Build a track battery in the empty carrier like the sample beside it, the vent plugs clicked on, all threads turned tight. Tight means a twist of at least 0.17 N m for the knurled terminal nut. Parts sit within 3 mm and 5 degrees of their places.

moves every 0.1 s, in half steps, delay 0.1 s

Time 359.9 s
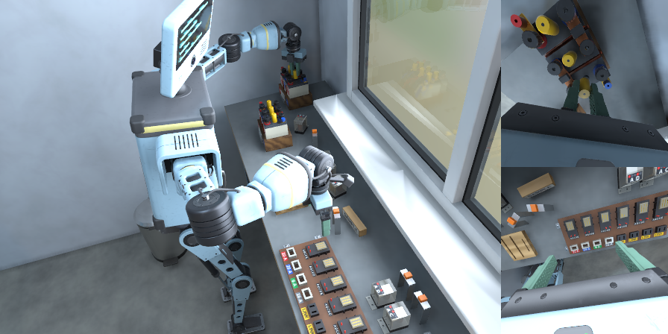C540 R514716437499600501521501402110e453651390 L520734685500600500584500446019e449673655

L504520498501500498500
L503520499
L500518500
L500518500
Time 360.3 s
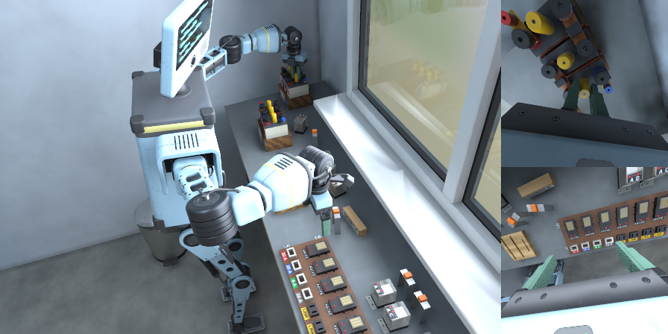C540 R514716437499600501521501402110e453651390 L520737685501600500584500446019e449674655

L500520500
L500522500
L499526502
L499526502
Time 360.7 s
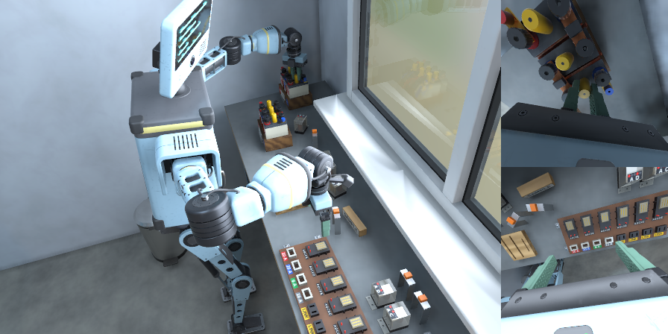C540 R514716437499600501521502402110e453651390 L520739685501600500584499446019e449676654

L499526502501500503500
hold
hold
L499512502
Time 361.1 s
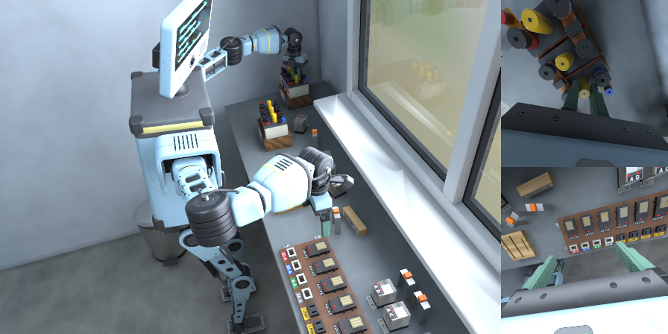C540 R514717437499600501521502402110e453651390 L520739685501600501584500446019e450676654

L499502502
L500498500
hold
hold
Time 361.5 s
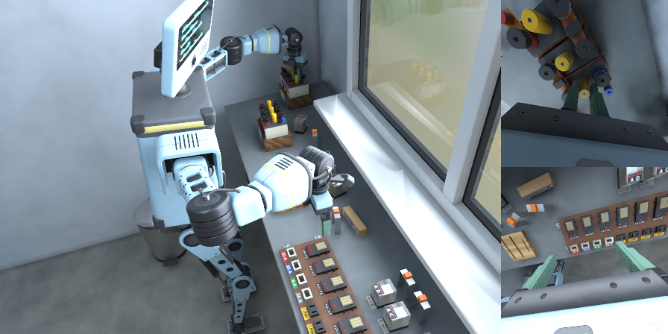C540 R514716437499600501521501402110e453651390 L520739685500600500584500446019e449675654

hold
hold
L500498500502500501510
L498498499502500501509
hold
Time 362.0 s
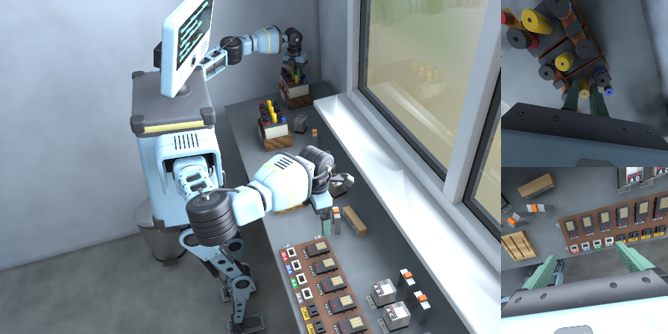C540 R514716437499600501521501402110e453651390 L520738685500600500584500446026e449675654

hold
L499504502500500500500
hold
L500502500
